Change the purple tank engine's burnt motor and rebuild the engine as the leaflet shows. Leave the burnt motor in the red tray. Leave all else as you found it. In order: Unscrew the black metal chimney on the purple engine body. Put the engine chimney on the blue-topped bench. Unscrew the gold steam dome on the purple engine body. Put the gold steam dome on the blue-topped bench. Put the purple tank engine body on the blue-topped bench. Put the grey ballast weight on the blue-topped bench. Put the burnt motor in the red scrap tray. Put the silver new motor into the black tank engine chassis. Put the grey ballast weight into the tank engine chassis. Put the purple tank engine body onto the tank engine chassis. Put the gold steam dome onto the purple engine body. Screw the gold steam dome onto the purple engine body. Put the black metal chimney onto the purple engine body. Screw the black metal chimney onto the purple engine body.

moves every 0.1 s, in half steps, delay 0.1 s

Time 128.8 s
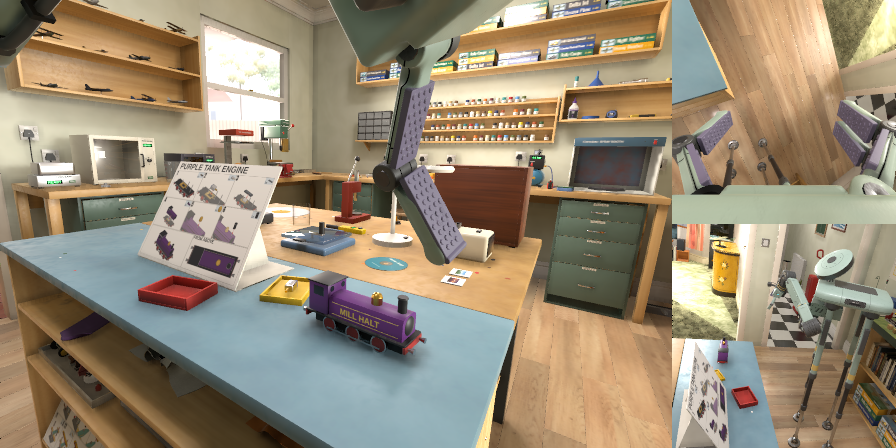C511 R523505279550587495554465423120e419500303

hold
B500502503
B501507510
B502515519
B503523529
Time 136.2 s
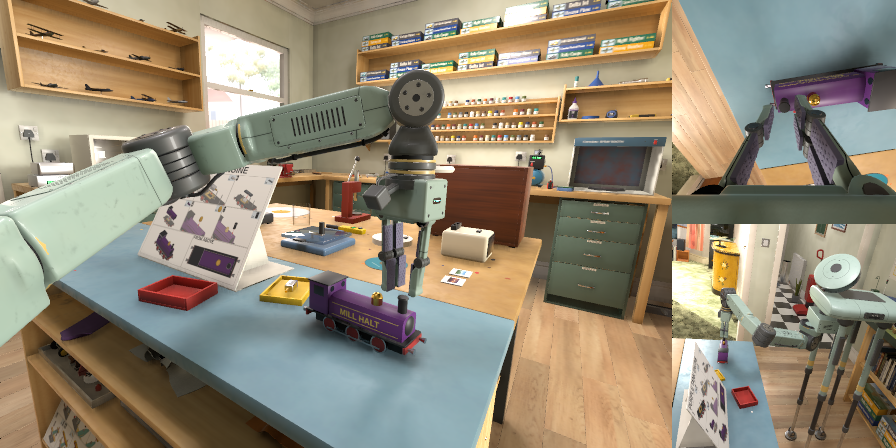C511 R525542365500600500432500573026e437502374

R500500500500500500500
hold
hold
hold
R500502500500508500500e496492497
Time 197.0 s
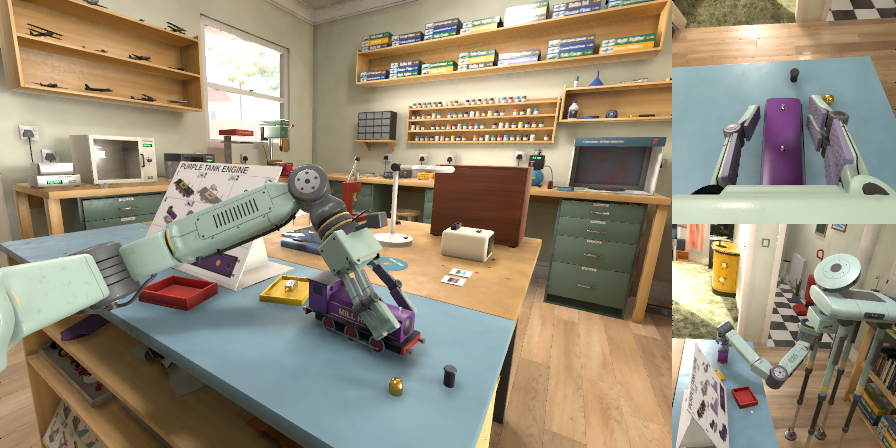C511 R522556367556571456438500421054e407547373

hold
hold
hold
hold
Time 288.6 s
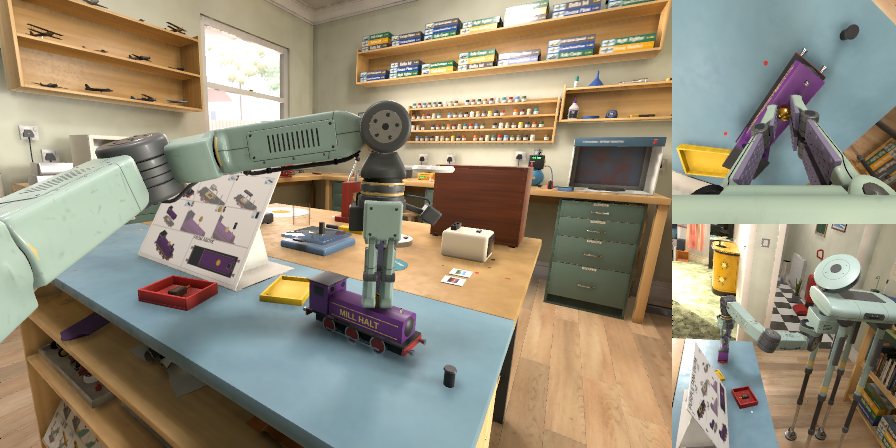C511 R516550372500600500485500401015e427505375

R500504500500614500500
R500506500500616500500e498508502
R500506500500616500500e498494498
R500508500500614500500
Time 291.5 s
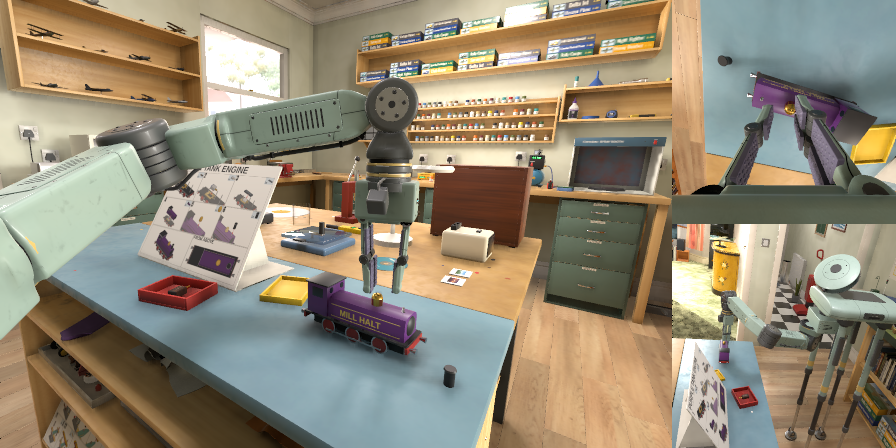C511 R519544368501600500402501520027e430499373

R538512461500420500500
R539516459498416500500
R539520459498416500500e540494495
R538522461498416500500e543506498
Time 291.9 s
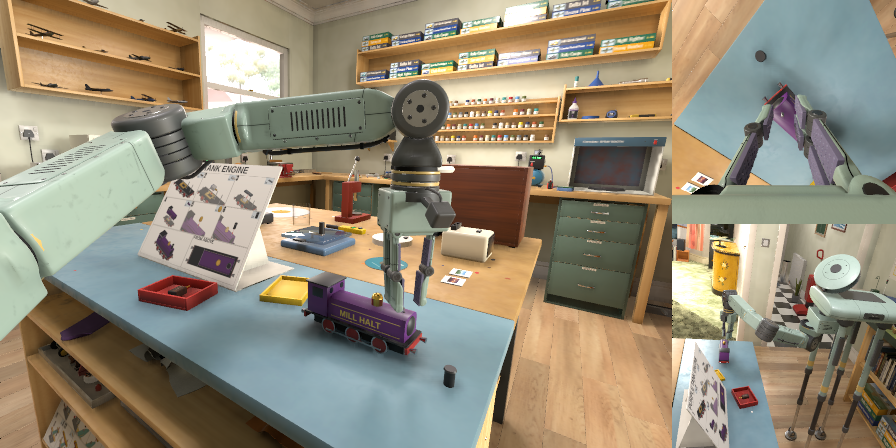C511 R526546361500600500404500471027e436495372

R538524461500418500500e542504496
R536528462500420500500e540500494
R534530464500424500500e541518500
R528530471500438498500e530524504
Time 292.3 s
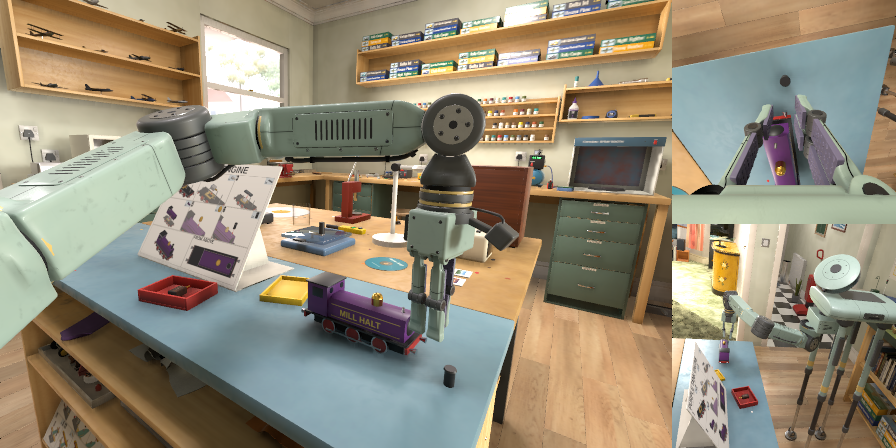C511 R534551353500600500436500423027e444496371

R523530476500452500500
R513524486500470500500
R505518493500486500500
R502512498500494498500
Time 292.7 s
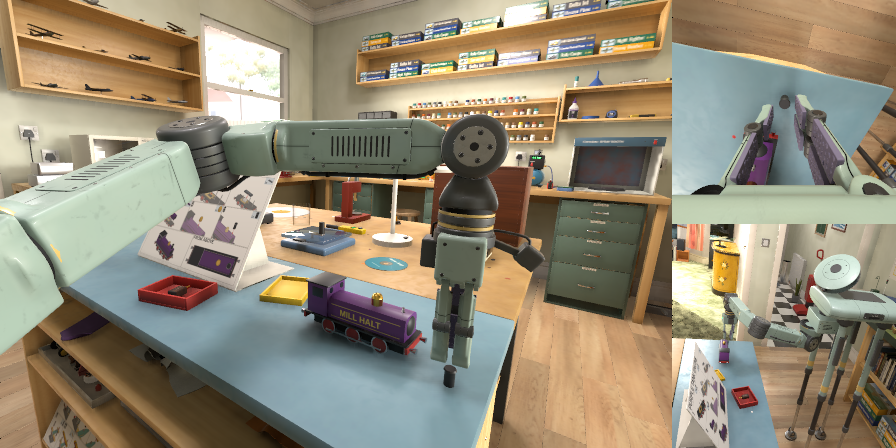C511 R538557349499600500462500408027e450499371

R502506498
hold
hold
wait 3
R500510500498498500500
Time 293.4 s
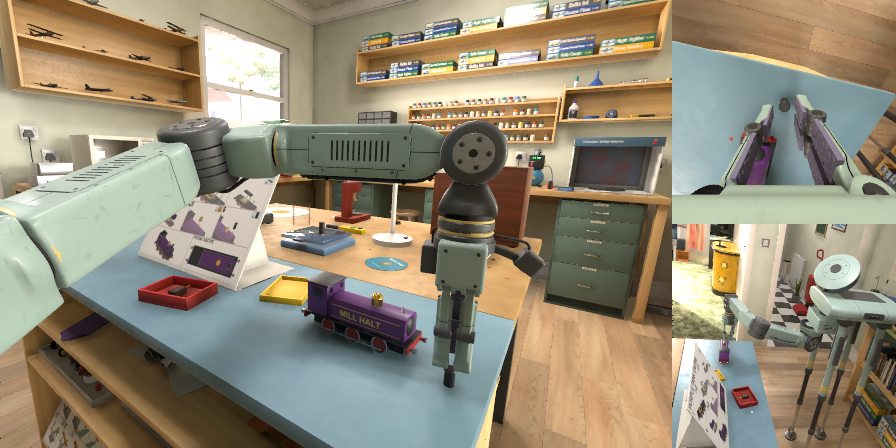C511 R538558348500600500463500407027e450499371

R500522500498496500500
R500534500500496500500
R500538500
R500534500
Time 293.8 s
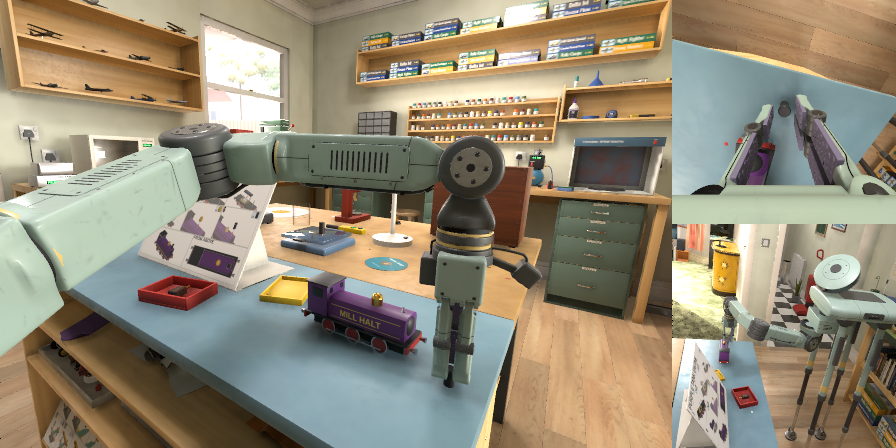C511 R538563348500600500465500406027e450501372

R500522500
hold
hold
R500500500
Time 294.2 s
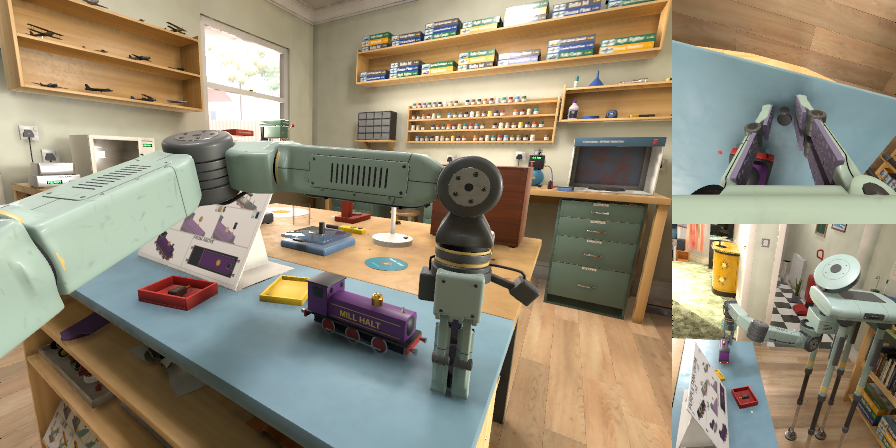C511 R538567348500600500465500406027e451503372

R500500500500500500473
hold
hold
hold
hold
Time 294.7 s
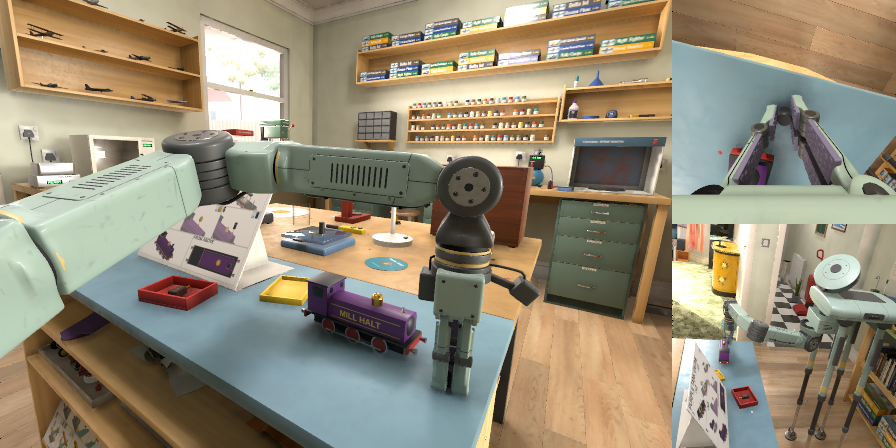C511 R538567348500600500465500406015e451503372

hold
hold
hold
hold
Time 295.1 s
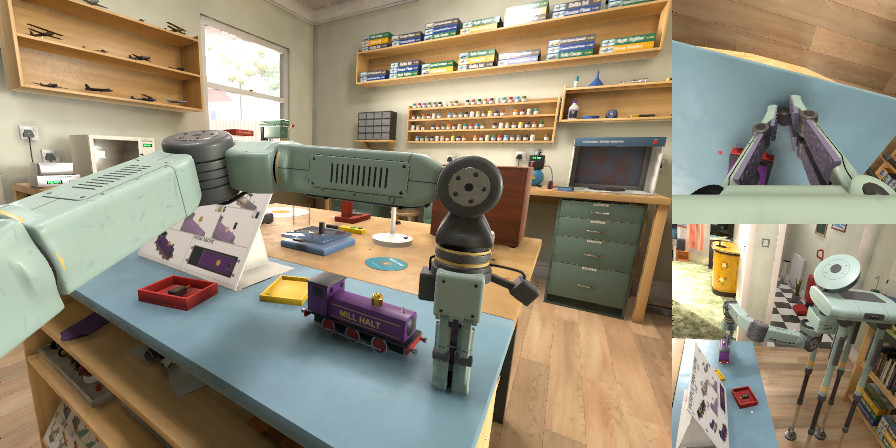C511 R538567348500600500465500406013e451503372

hold
R498490500500498500500
R498478502500492500500
R495466507500474500500
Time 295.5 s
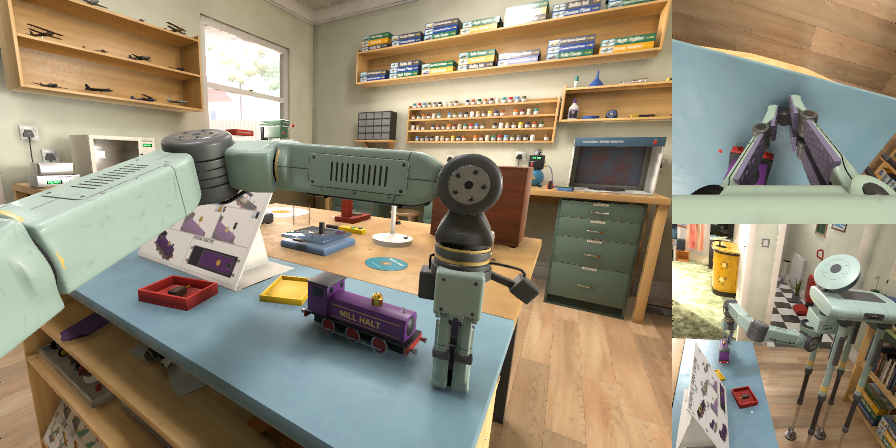C511 R538566348500600500466500406013e450503372

R491460513500454502500
R487460516500434502500e485476495
R484462517500420500500e481496502
R482466521500412500500e477492502
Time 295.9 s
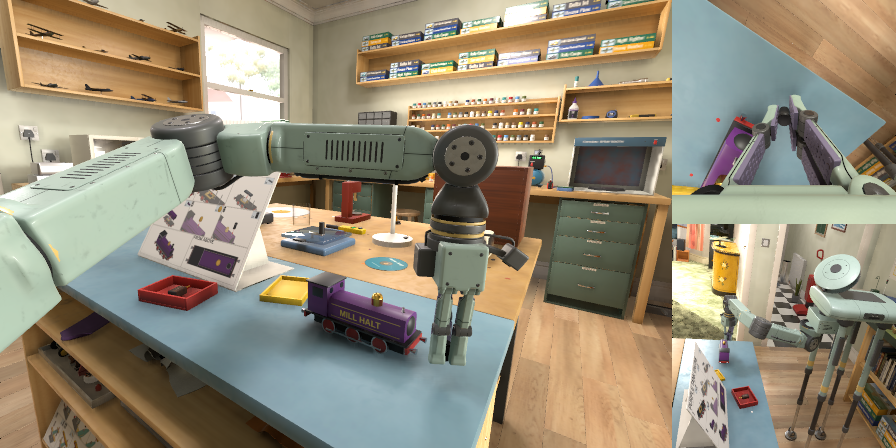C511 R536558351500600500502500400013e448498371

R481470523500410500500e477498504
R484472521500408500500e479496502
R482476521500406500500e478486498
R481476523500406500500e478486498
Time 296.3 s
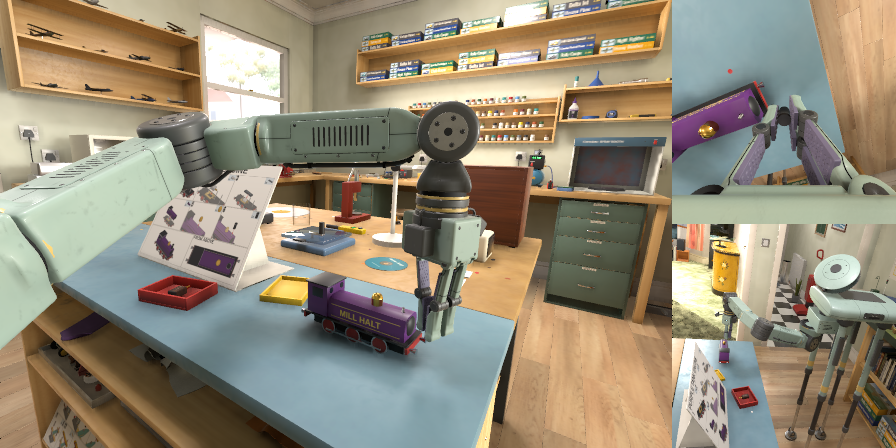C511 R532552355500600500563500422013e444498372

R482478521500408500500e481498502
R481480523500408500500e480494500
R482482521500410502500e480486496
R482482521500408502500e482498500
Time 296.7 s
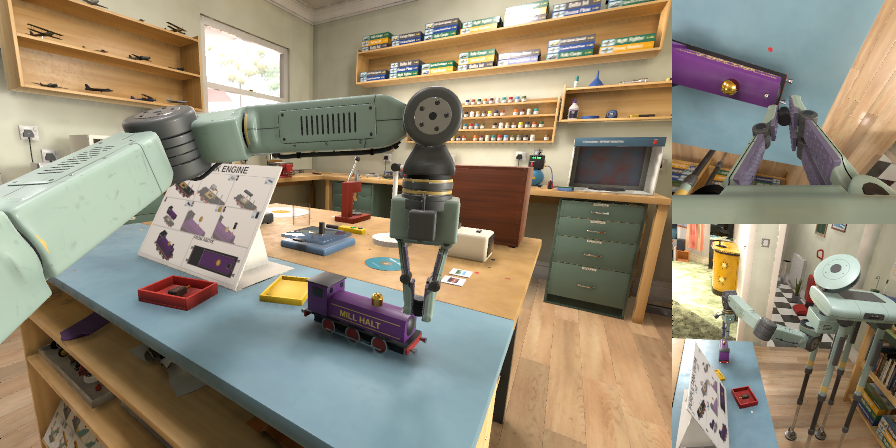C511 R528547360500600500599500484013e438495371

R484486519500414500500e484498501
R486492518500428500500
R489494514500444500500
R492500509500462500500e492496498
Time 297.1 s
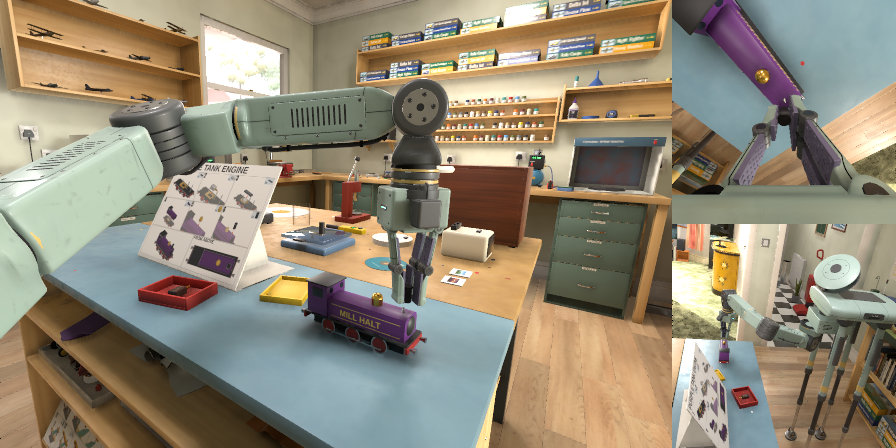C511 R525545364500600500595500532013e436494371

R495504505500476500500e495512505
R498504502500488500500e500520508
R500502500500494500500
Re501512504
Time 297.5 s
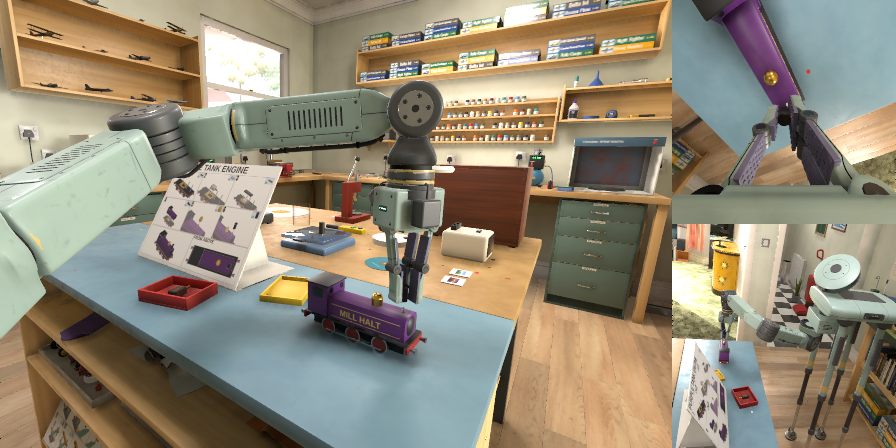C511 R524545365500600500588500547013e434495372

hold
hold
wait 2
R502500502
R503502505
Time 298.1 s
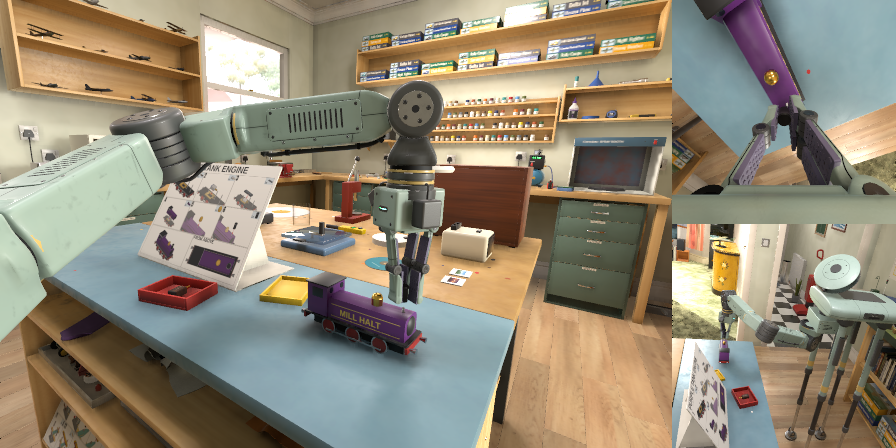C511 R524545365500600500588500547013e435497372

R503504505
R502508502
R502510500
R500510500
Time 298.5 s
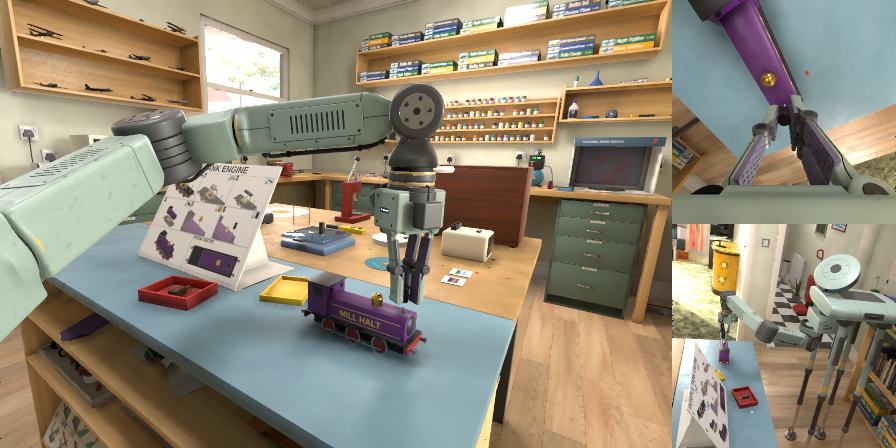C511 R525546365500600500588500547013e435497373

R500510500
R500510500
R500512500
R500512500
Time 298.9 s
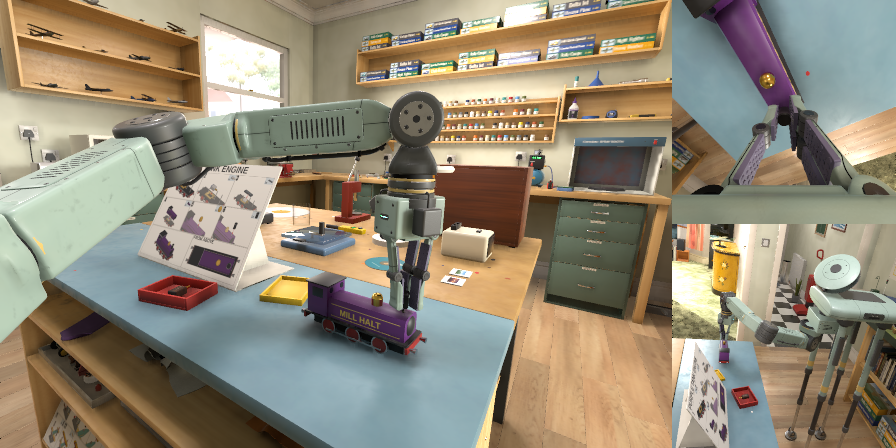C511 R525548365500600500588500547013e435498373

R500508500
hold
hold
R500502500500534500500
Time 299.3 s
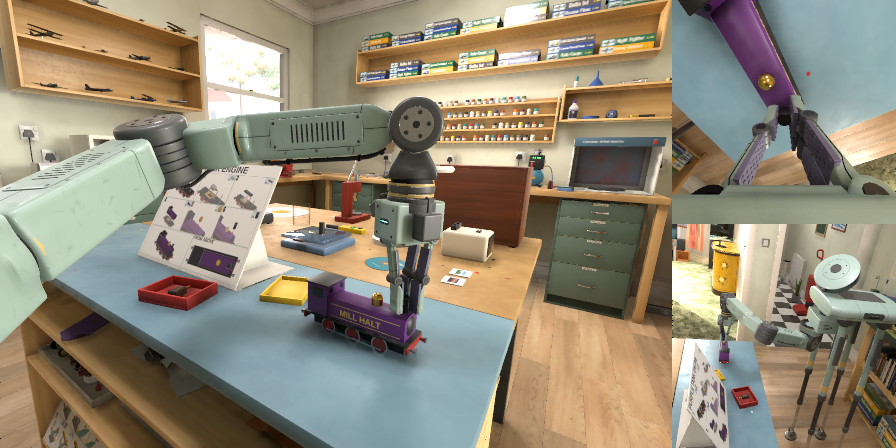C511 R525550365500600500588500547013e435499373

R500502502500570500500
R500502502500598500500
R500502502500612500500
R500502502500624500500
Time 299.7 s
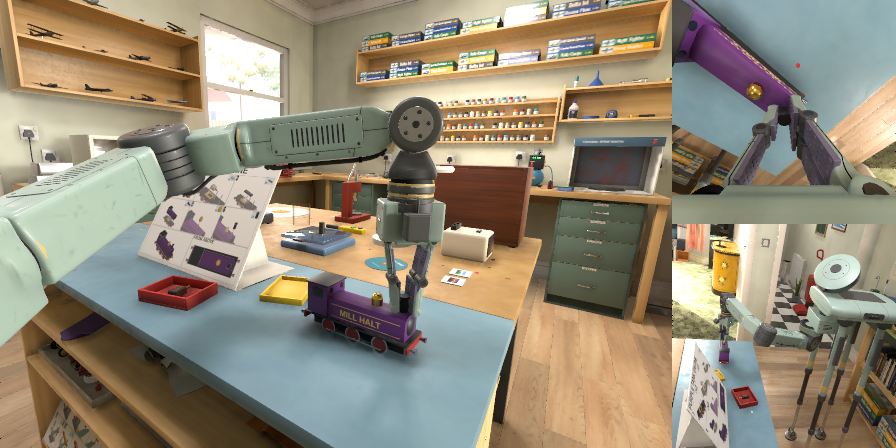C511 R525550366500600500600500497013e436501374

R500502502500624500500
R500502502500626500500e502508502
R500502502500622500500
R500500502500622500500e500508502
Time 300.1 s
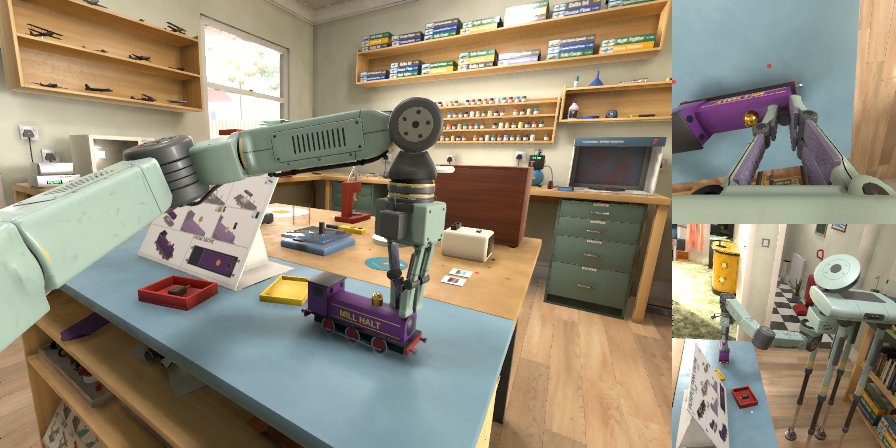C511 R525550366500600500561500421013e436506375

R500500502500624500500e498494498
R500500502500622500500
R500500502500624500500e500500500
R500500502500624500500e496494499
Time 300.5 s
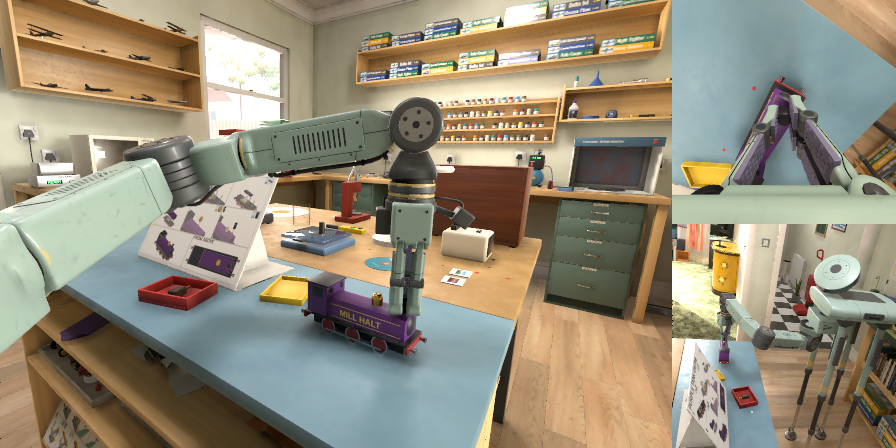C511 R525550366500600500479500402013e437506375

R500500500500624500500
R500500500500624500500e502510502
R500500500500624500500e496496499
R500500500500626500500
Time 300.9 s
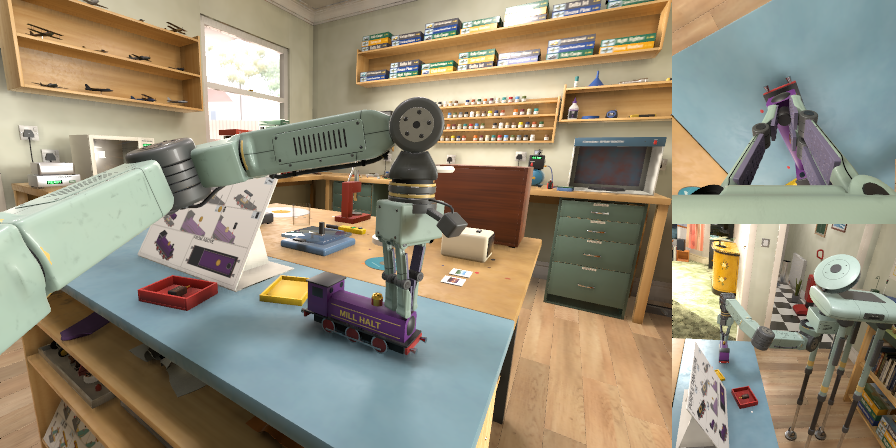C511 R525550366500600500411500455013e437507375

R500500500500624500500e500500500
R500500500500626500500e496490497
R500500500500624500500
R500500500500622498500e500500500
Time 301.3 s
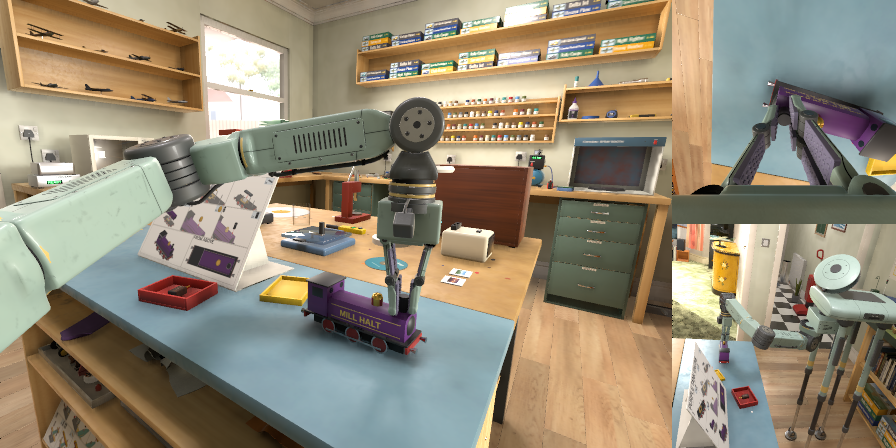C511 R525550366500600500413500549013e437505375

R500500500500618498500e496494499
R500500500500574500500
R500500500502530500500
hold
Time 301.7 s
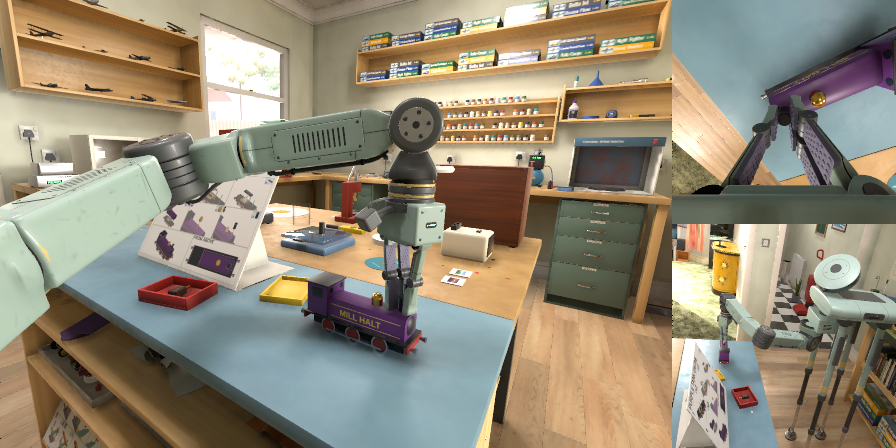C511 R525550366500600500452500588013e436505375

R500500500500500500500
R500500500500500500510
hold
hold
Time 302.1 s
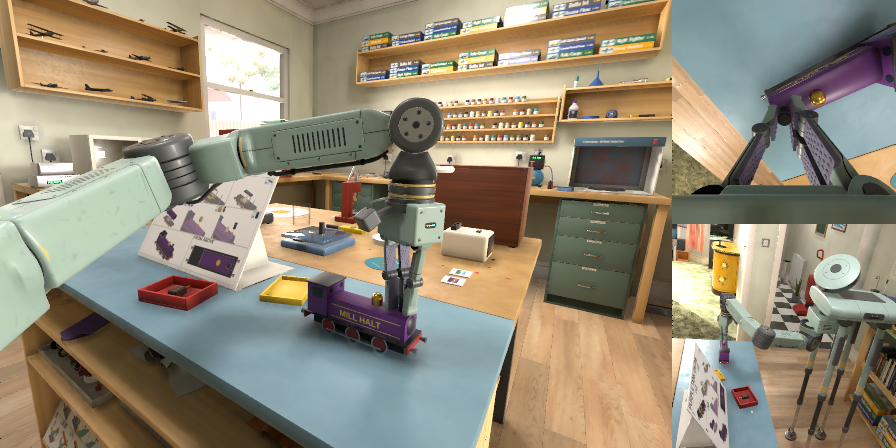C511 R525550366500600500453500588016e436505375

hold
R500500500500492500500
R500500500500450500500
R500500500500404500500
